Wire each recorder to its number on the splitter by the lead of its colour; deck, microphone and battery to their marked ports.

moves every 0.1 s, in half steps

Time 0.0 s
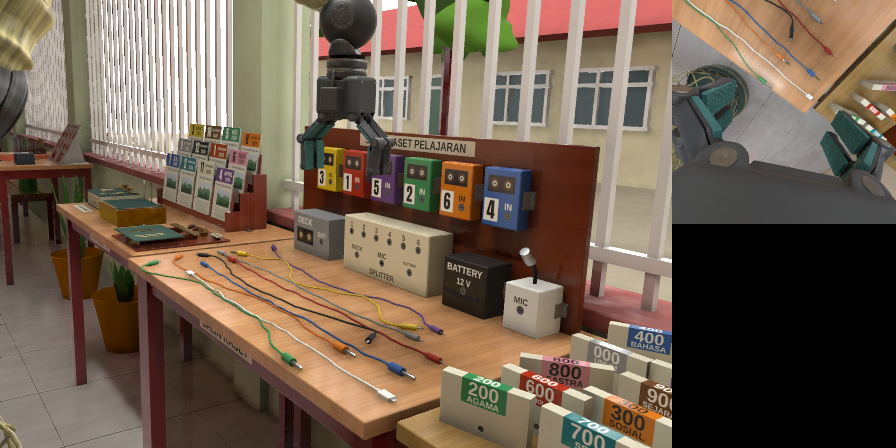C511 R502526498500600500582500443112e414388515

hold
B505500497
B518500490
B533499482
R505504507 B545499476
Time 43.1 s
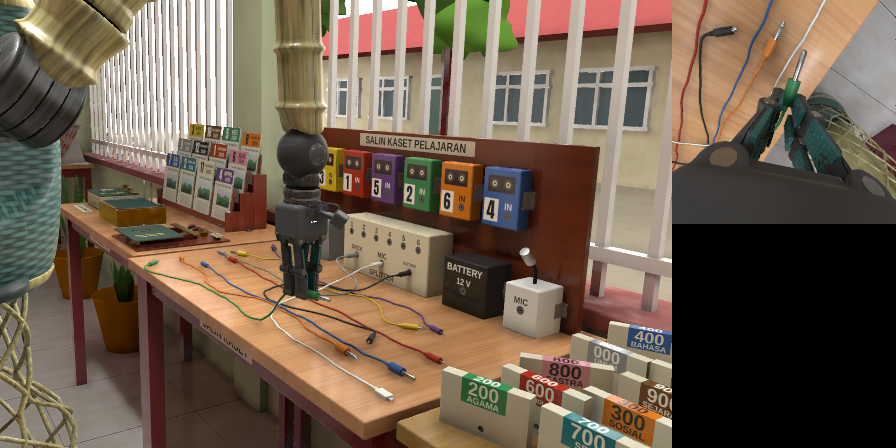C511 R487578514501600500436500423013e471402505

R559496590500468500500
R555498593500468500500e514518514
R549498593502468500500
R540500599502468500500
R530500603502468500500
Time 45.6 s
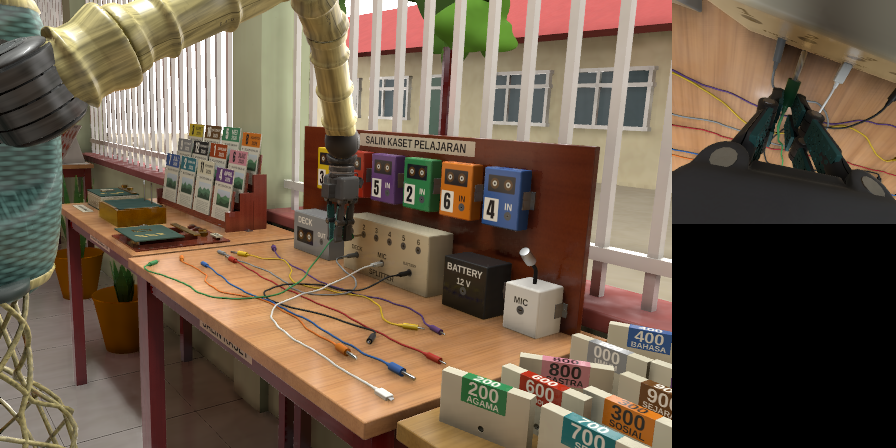C511 R503579632501600500558500419013e480440547

hold
hold
hold
R503498504
R505496507498500502500
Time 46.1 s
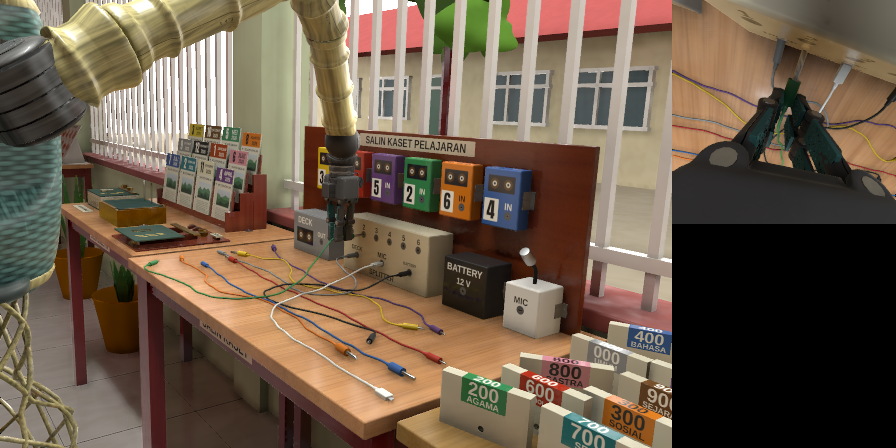C511 R503579633501600500558500419013e480440547

R509496509
R511500508
R513500508
R514500510
R518500511
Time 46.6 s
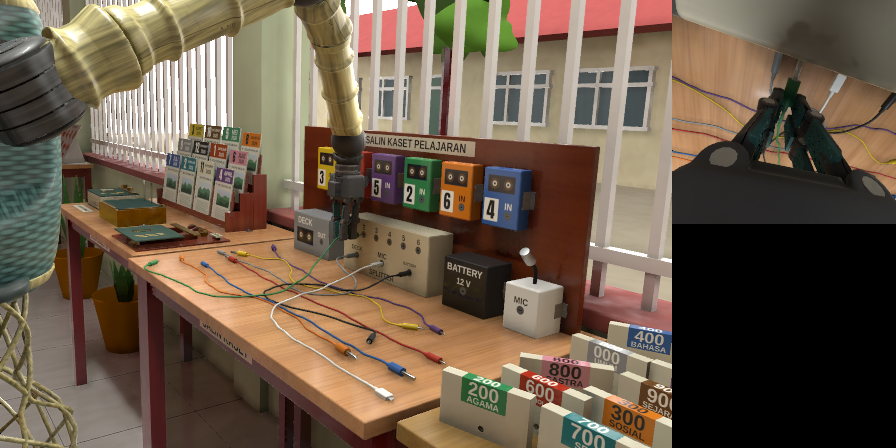C511 R506578635500600499558500419013e481442548

R516500512
R518500511
R518500513
R521500515
R523500517
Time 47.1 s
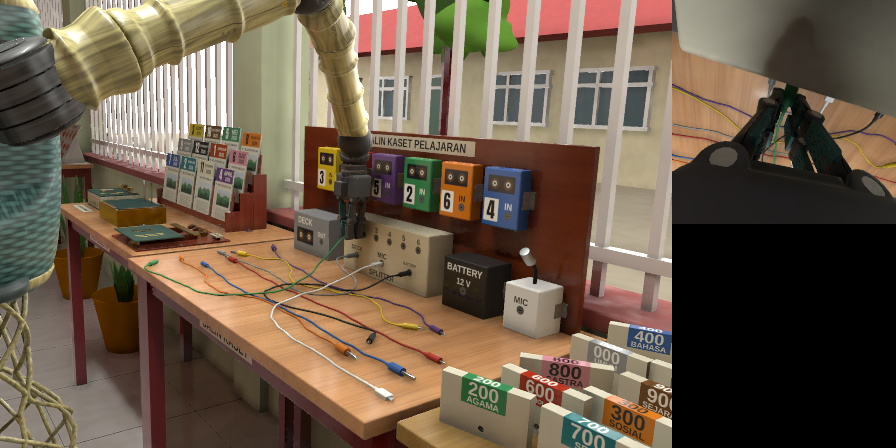C511 R510578638499600499558500419013e482446549

R518500513
R518498513
R509498505502500500500
R498498498
R495498497
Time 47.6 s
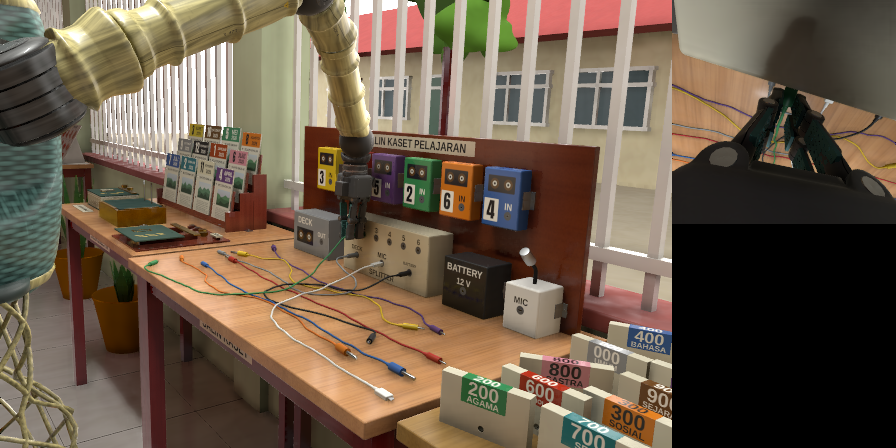C511 R510578638499600499558500419013e483446549

R495498497500500498500
hold
hold
R498498500
hold
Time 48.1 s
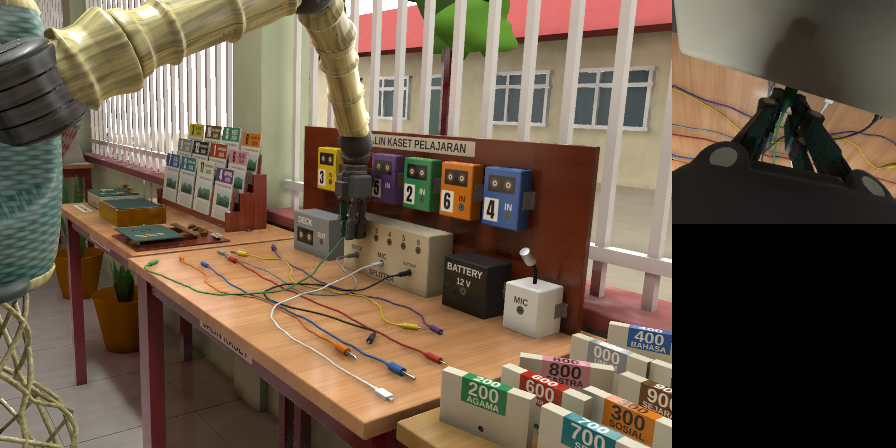C511 R510578638499600499558500419013e482446549

hold
hold
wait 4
R498500500500500500515
hold
R500498500
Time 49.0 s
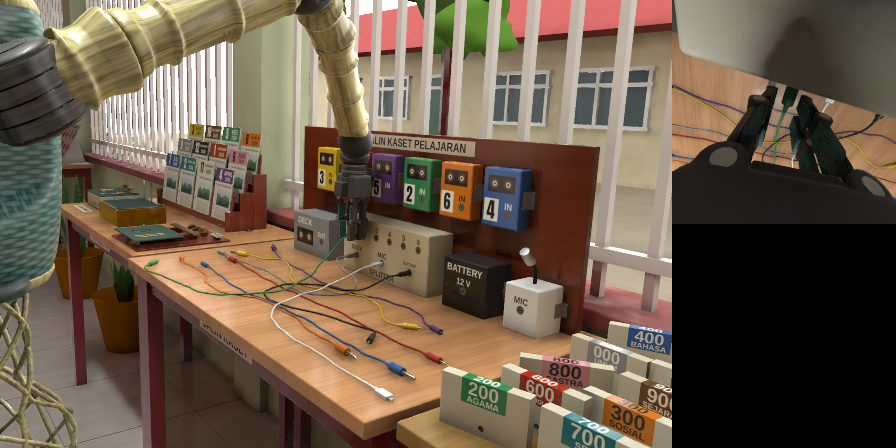C511 R510579638499600499558500419028e482446549

hold
R500496498
R493486495
R484474490500494500500
R466464477500480500500
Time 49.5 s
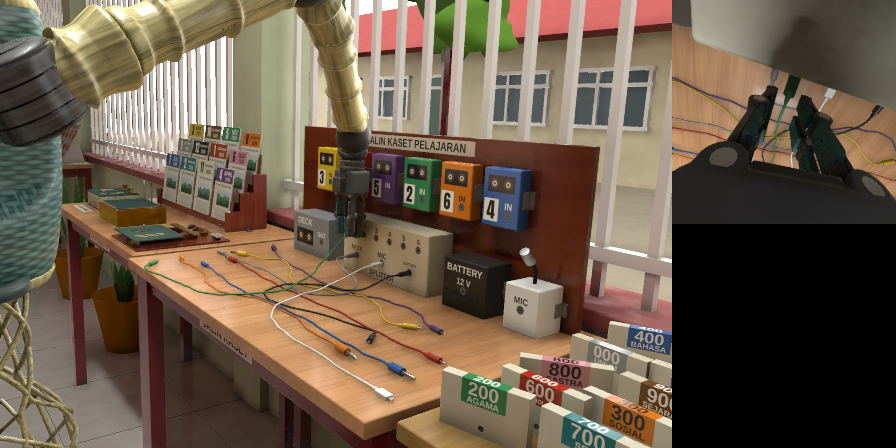C511 R508575636499600499561500421028e481443548

R446462468500466500532
R434472478500456500500
R427486499500448500500e494482491
R427506528500446500500e494508515
R427520550500446500500e491526536
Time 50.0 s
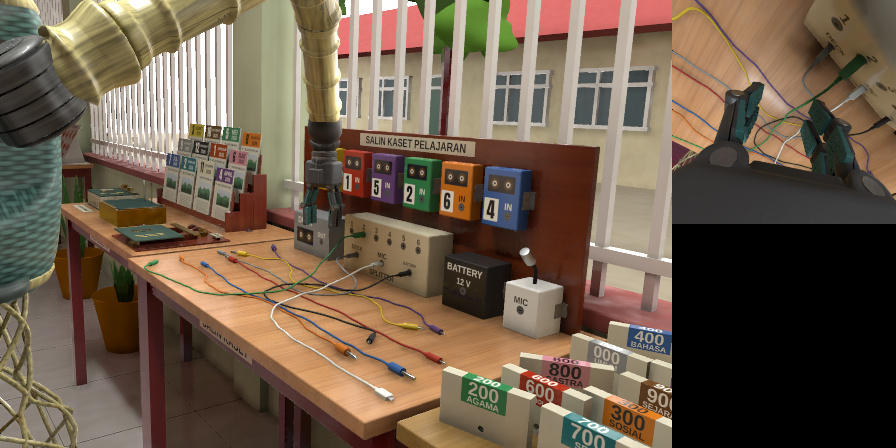C511 R490571636500600499589499455060e479436544

R429524562500448500500e487536547
R427524566500448502500e485540549
R427526564500448502500e483542549
R429526564502448500500e483544549
R429526566502446500500
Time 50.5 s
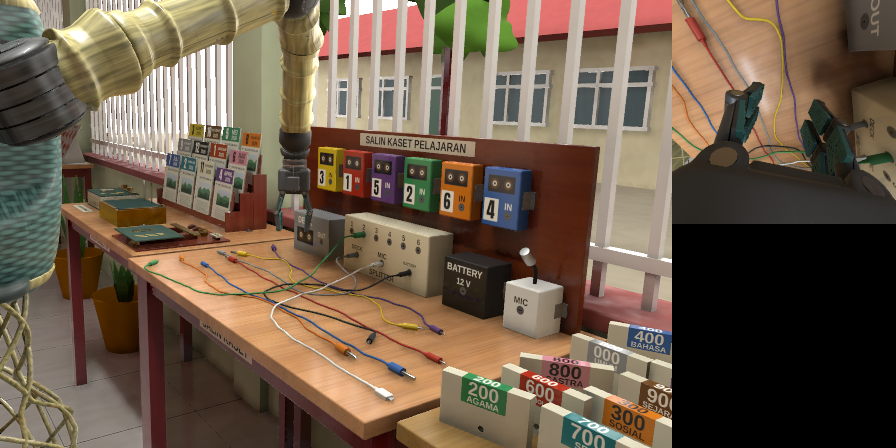C511 R470578654500600499600500504060e475446558

R429526566502446500500
R427526566502448500500
R427526564502448500500
R429528564500446502500e473556547
R431530562500448502500e475562544
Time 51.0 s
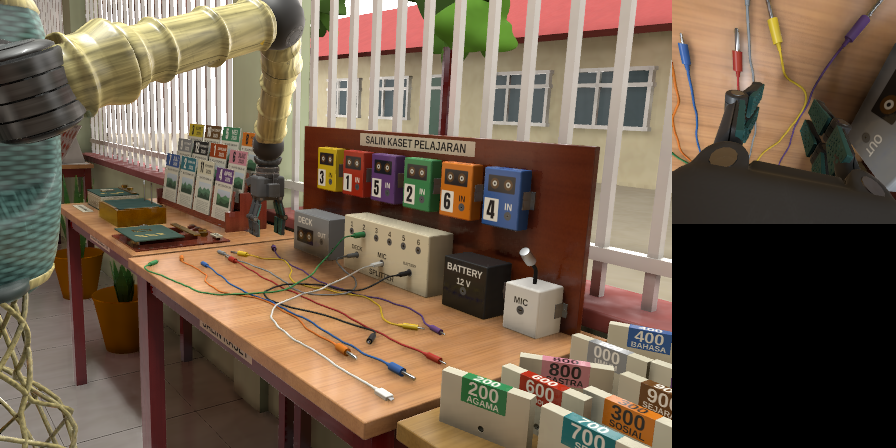C511 R451586672500600499585501552060e467460572

R435534553502452500500e472554541
R444532543502458500500
R460526527502470500500
R478516516502482500500
R493508505
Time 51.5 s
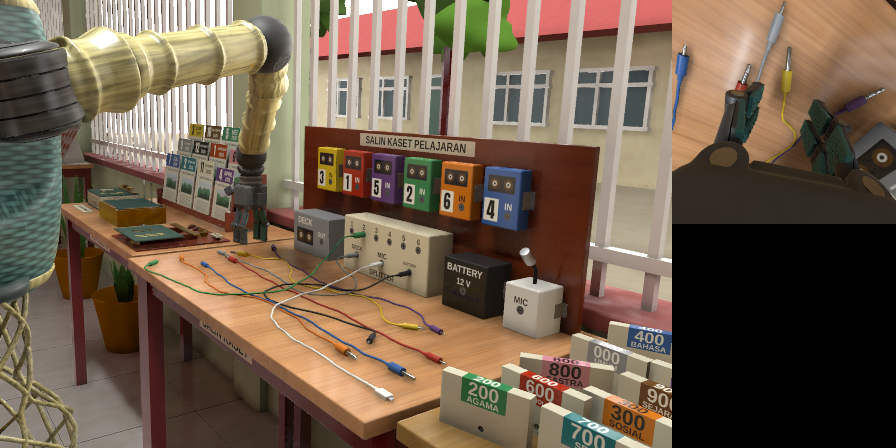C511 R440593680500600499567500575060e460471580

hold
hold
hold
R500502500500496500466
R500508500500492500500
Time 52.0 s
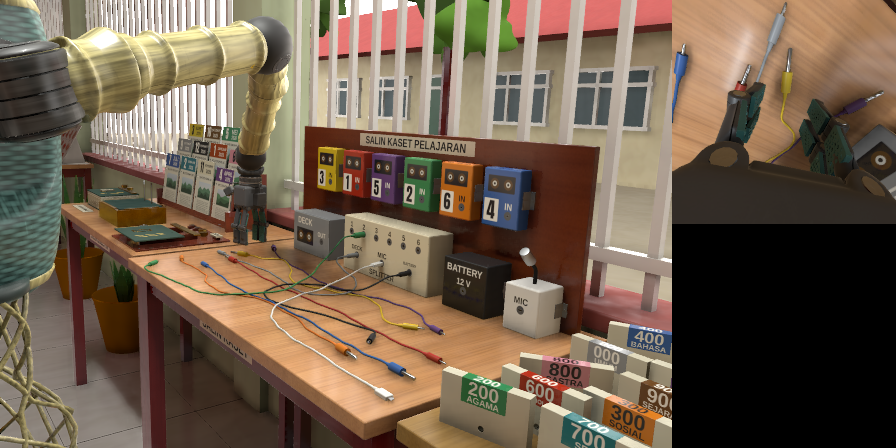C511 R439593680500600499565500576049e460471581

R500516500500488502500
R498524500500482502500
R498534500502480500500
R498538500502480500500
R500530500500488500500
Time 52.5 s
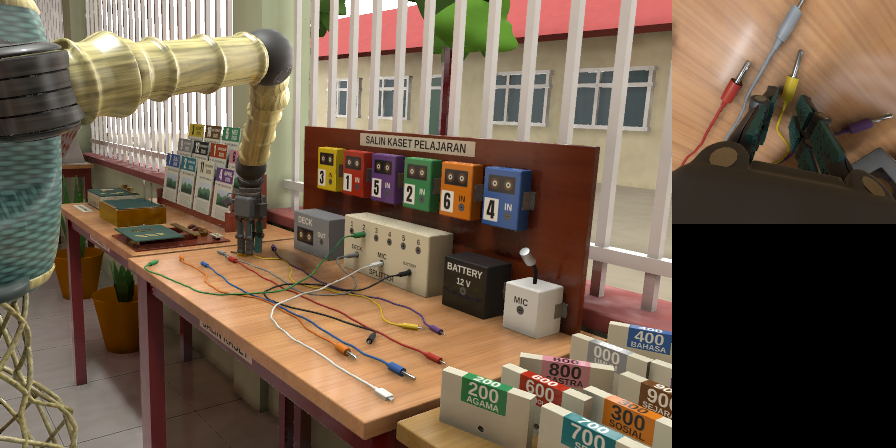C511 R439601680500600500552500585026e461477581

R500522500500496500500
R500514502
R498508500
hold
hold
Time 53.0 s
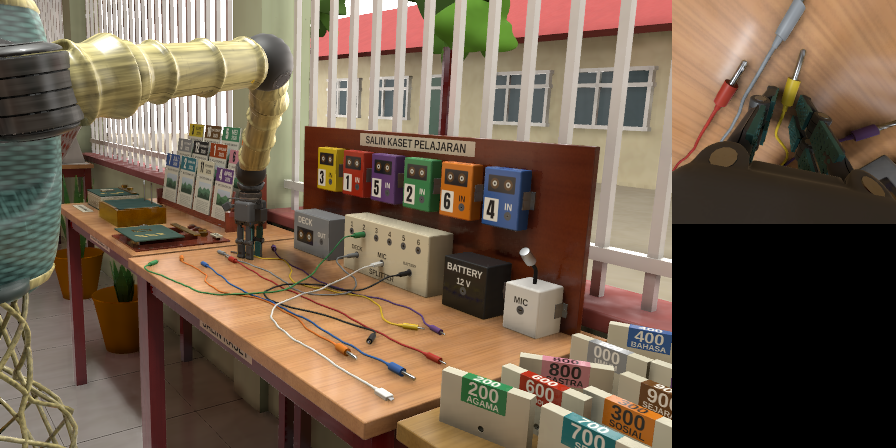C511 R439604680500600500552500586026e461480582

R500502500500498500473
hold
hold
hold
hold
hold
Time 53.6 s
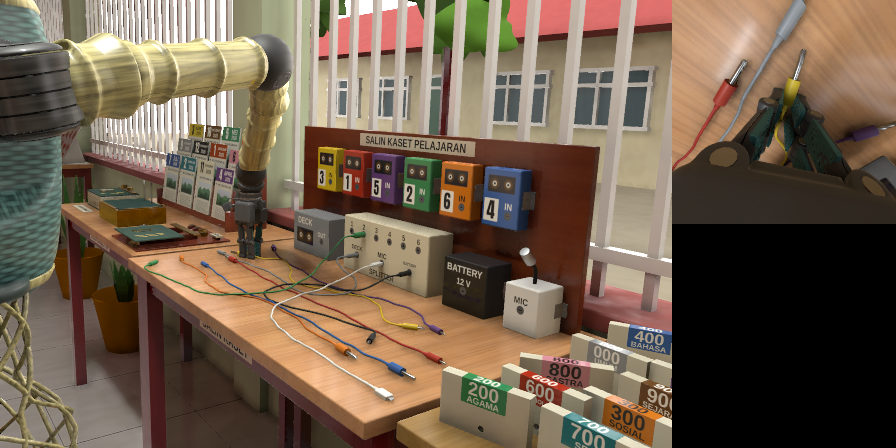C511 R439604681500600500551500586013e461480582

R500488498500502500500e507496495
R502472498500506500500
R511448490500520500500
R521432480500536500500
R536438460498546500500
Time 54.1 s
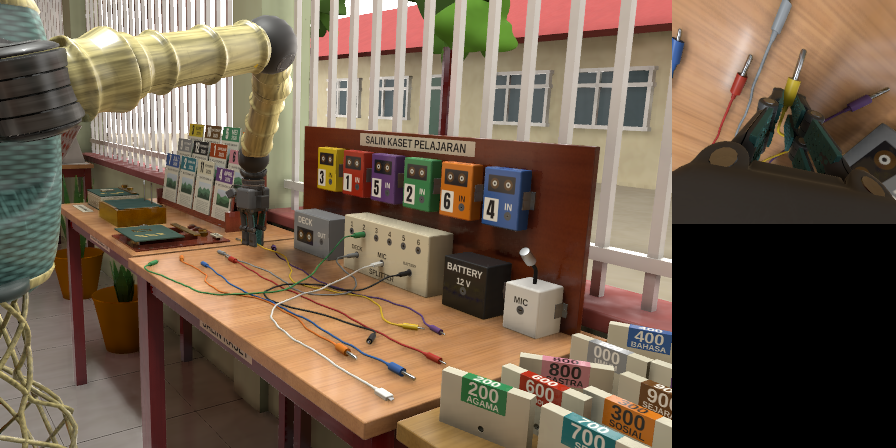C511 R443592677500600501567499575013e463471579

R551456441498552502500e535438454
R561472428498554502500e544444444
R567480423498554500500e540446443
R568480420498554500500
R564480421498554500500
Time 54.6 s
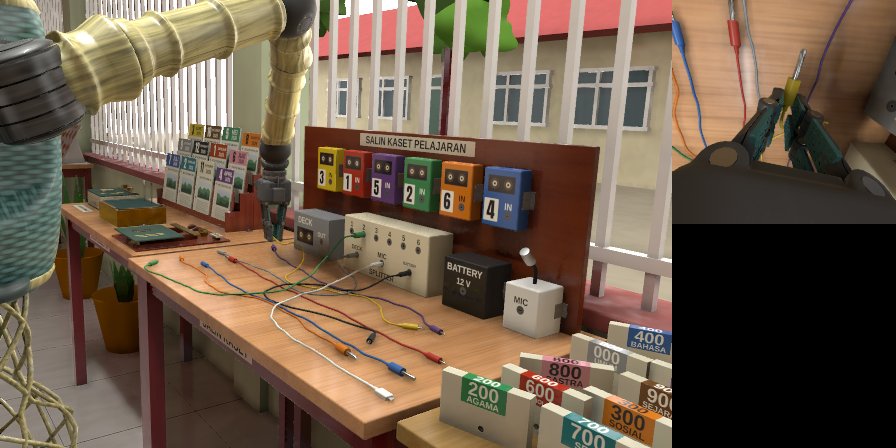C511 R460585657500600501595500533013e473455565

R566480421498554500500
R568480420498554500500e525450443
R568480420498554500500e525454441
R568482420498554500500e520454444
R566482421498554500500e514456447
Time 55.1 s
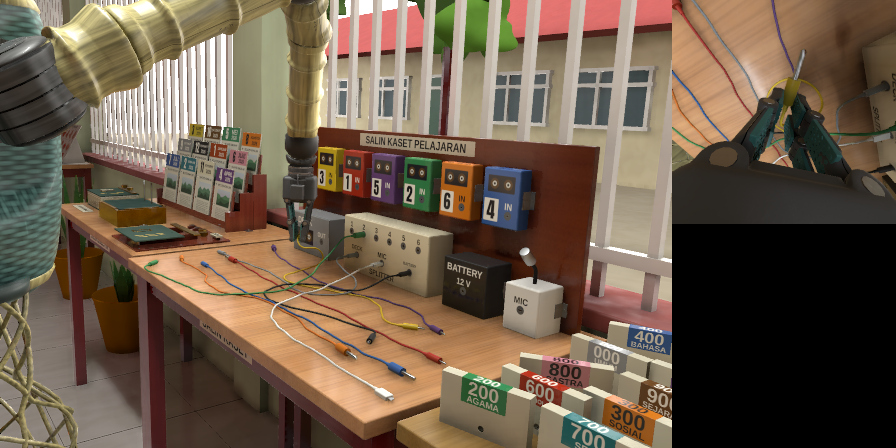C511 R479580635499600501598501482013e479441549

R567480423498554498500e512458447
R567482423498554498500
R569482424500554500500
R570488440500554500500
R569496463498552500500
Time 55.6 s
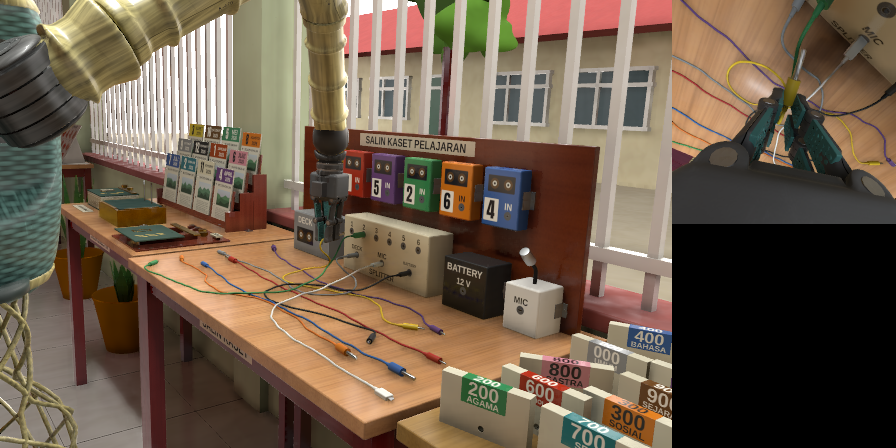C511 R497576617500600501577501436013e482431536

R568510497498548498500e507516507
R561518525498540498500
R545514529500524498500
R530506522500510498500
R514500510
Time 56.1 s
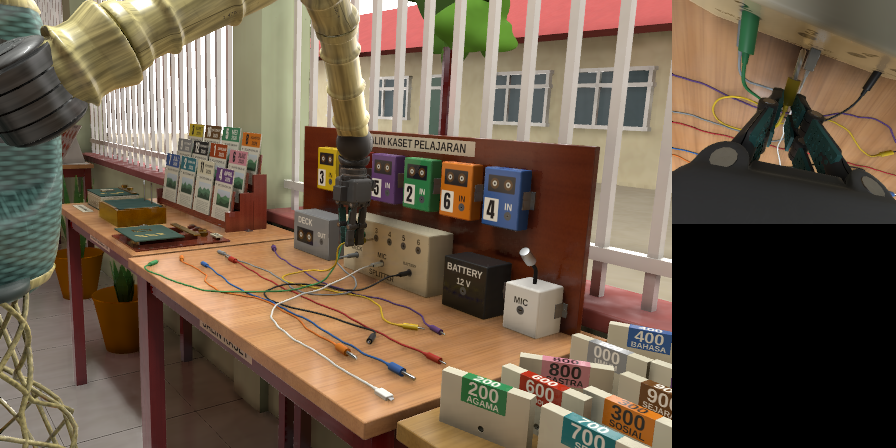C511 R510579621501600500558499419013e484437539

hold
R500498502502500500500
hold
hold
R500498502
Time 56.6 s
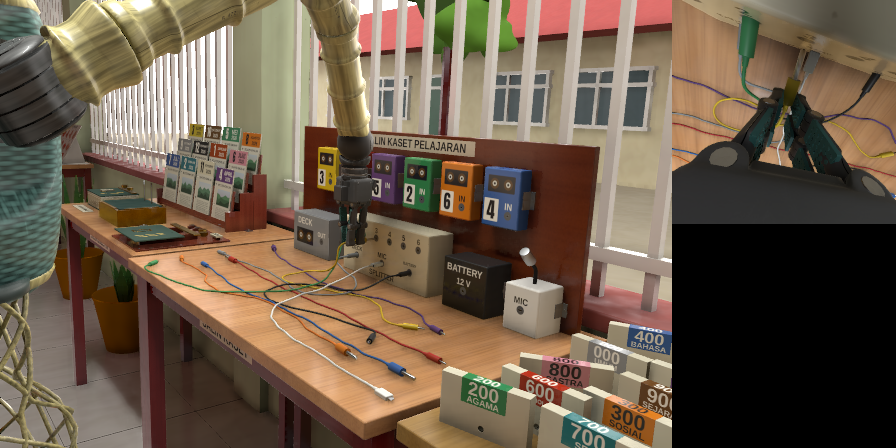C511 R510579622501600501558500418013e484437539

R503498508
R506498509
R509500509
R511500508
R514500510
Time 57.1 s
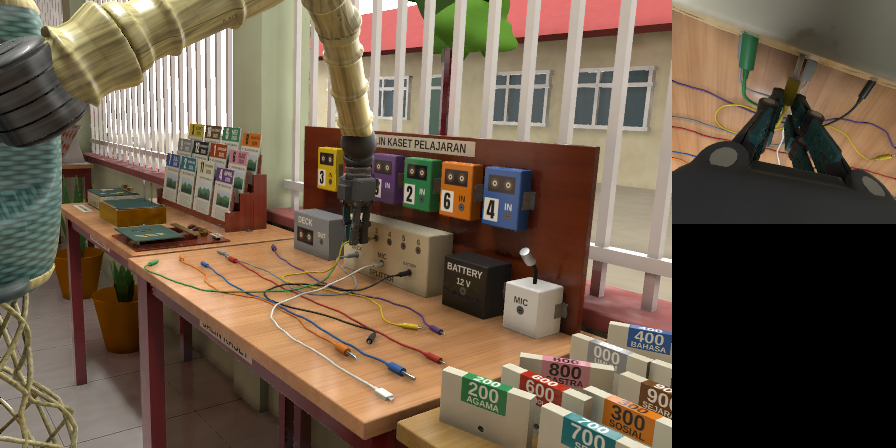C511 R513578624501600500558500418013e484439540

R516500514
R516500514
R518498513
R518498513
R521498515
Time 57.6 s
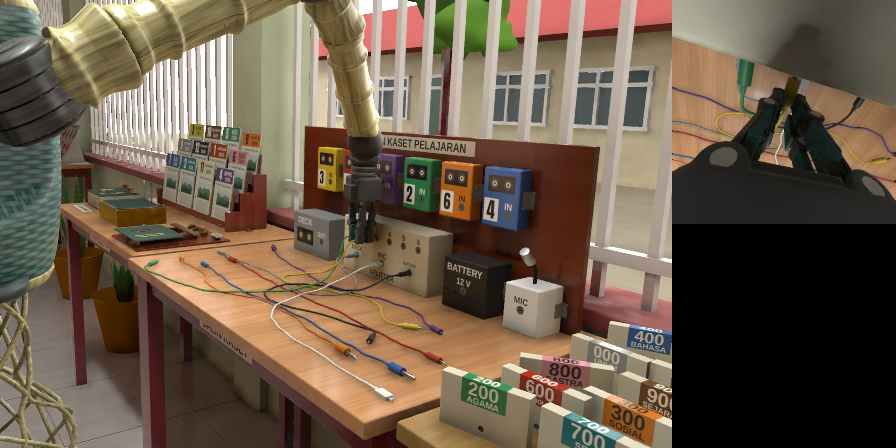C511 R516578626500600500558500418013e486442541

R523500517
R521500515
R518500513502500498500
R509498505502500498500
R498498498502500498500
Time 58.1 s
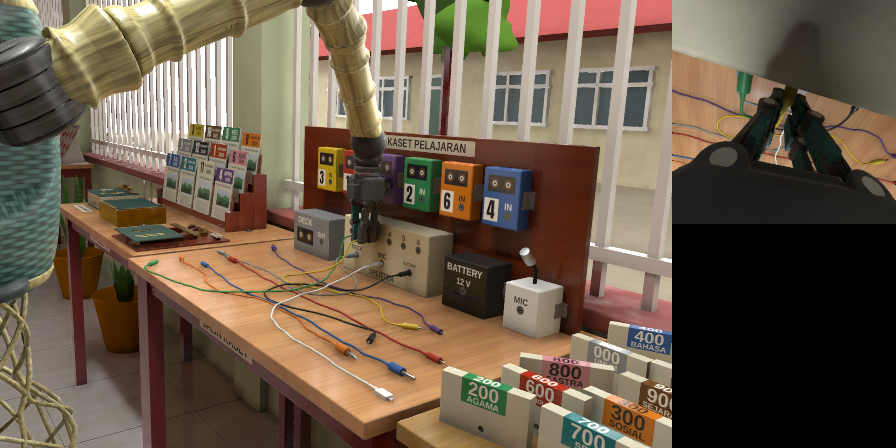C511 R518578627499600499558500418013e486444542

R495498497
hold
hold
R498498498
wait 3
R498498500
hold
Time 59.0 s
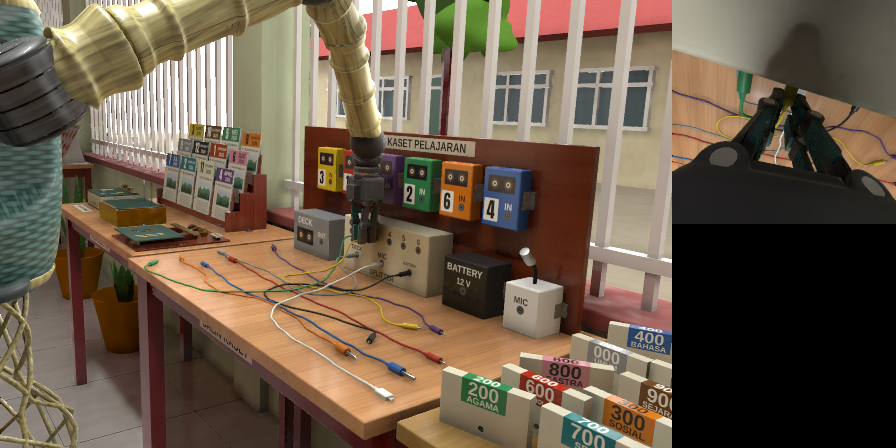C511 R518579627500600500558500418013e486443542

hold
hold
R500498498500500500515
hold
hold
R498500500
